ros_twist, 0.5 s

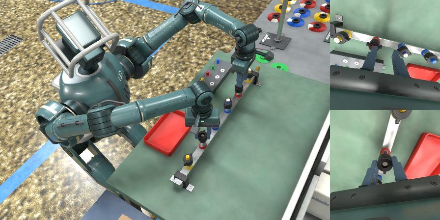R 493 44 117, 0 -1 -100, -88 -48 0, 31. L 512 313 167, 0 1 -100, 1 -100 -1, 34. Base. Camera 828 -512 986, -44 50 -74, 82 56 -11

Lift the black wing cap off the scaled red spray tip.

right_twist: {linear: {x: -0.001, y: -0.098, z: 0.087}, angular: {x: 0.00, y: 0.00, z: -0.15}}
right_gripper: {position: 0.000}
left_twist: {linear: {x: -0.011, y: -0.141, z: -0.014}, angular: {x: 0.00, y: 0.00, z: 0.00}}
left_gripper: {position: 0.034}
cmd_vel: {linear: {x: 0.000, y: 0.000}, angular: {z: 0.000}}
